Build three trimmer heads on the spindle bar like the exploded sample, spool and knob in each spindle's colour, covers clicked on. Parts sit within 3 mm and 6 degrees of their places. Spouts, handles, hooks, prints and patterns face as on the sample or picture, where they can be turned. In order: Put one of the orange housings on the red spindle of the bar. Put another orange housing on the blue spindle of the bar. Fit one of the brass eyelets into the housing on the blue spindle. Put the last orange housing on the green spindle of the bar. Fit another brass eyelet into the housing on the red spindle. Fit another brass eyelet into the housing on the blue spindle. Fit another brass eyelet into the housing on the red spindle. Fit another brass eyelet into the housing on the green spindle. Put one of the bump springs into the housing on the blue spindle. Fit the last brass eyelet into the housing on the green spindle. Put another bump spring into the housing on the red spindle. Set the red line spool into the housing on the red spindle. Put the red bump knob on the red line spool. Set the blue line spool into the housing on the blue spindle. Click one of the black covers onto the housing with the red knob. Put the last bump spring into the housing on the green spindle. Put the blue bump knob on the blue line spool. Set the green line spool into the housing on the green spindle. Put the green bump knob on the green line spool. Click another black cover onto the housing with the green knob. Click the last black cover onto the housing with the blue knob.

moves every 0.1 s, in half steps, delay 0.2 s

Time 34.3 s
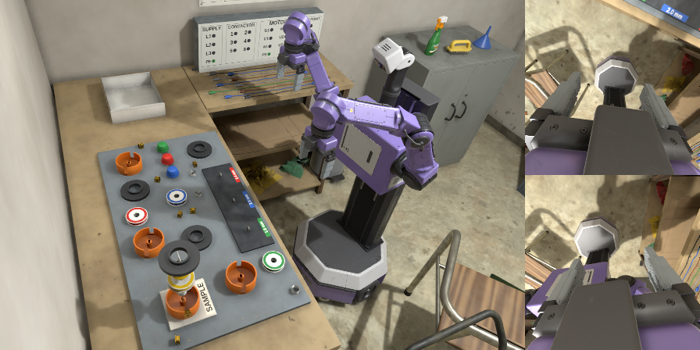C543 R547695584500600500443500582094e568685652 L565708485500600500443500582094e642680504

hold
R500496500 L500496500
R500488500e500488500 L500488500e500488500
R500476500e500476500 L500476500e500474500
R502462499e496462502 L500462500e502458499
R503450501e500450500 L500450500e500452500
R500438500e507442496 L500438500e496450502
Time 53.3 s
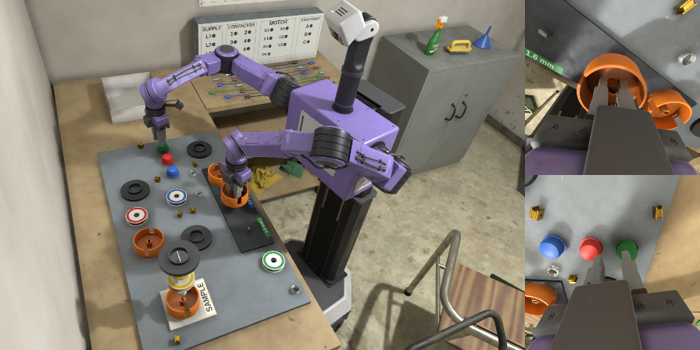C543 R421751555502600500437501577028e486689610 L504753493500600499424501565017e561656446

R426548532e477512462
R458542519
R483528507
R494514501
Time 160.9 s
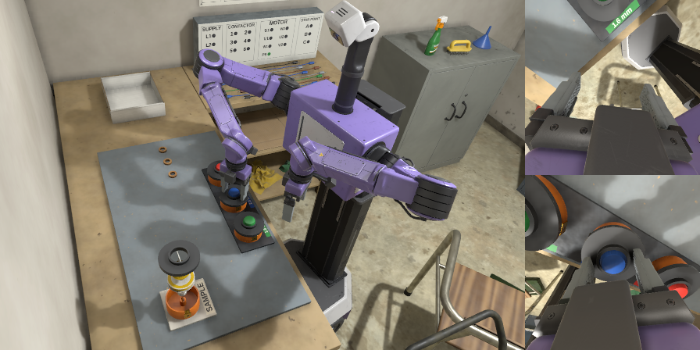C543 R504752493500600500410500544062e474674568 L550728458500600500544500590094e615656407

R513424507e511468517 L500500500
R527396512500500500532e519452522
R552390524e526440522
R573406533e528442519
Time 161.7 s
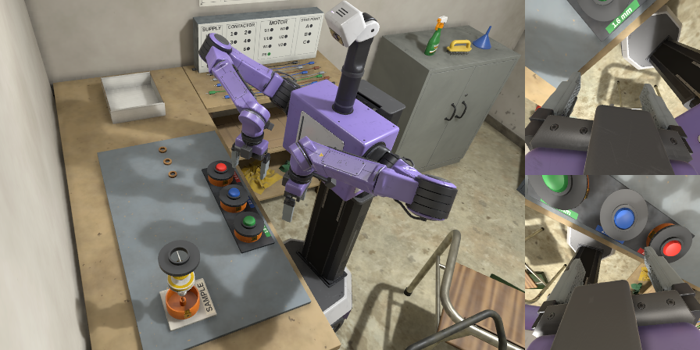C543 R518728499500600500410500544094e480661573 L551728458500600500544500590094e615656407

hold
hold
hold
hold
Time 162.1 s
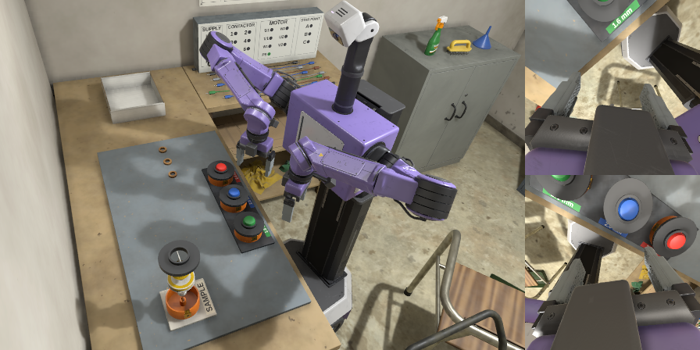C543 R519728499500600500410500544094e481660573 L550728457500600500544500590094e615656407

hold
hold
hold
hold
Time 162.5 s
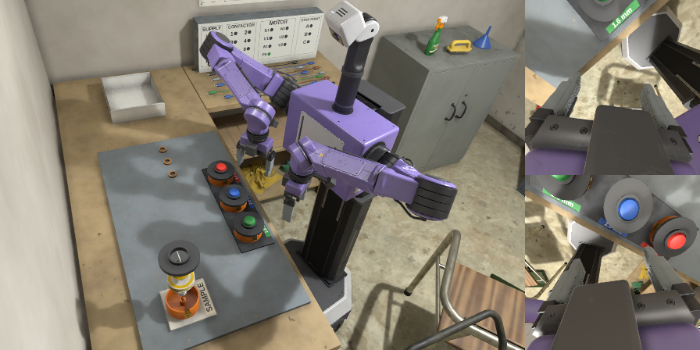C543 R519728499500600500410500544094e481660573 L550728457500600500544500590094e615656407

hold
hold
hold
hold
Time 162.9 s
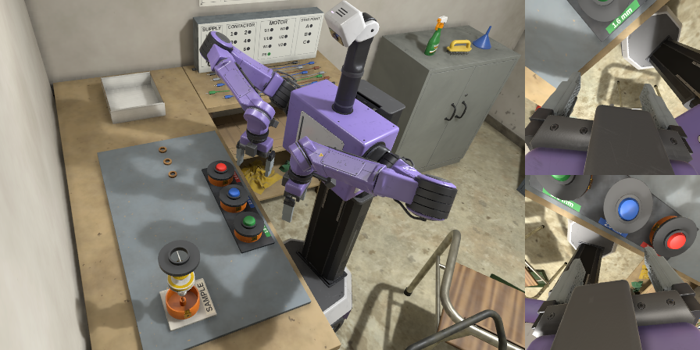C543 R519728499500600500410500544094e481660573 L550728457500600500544500590094e615656407

done
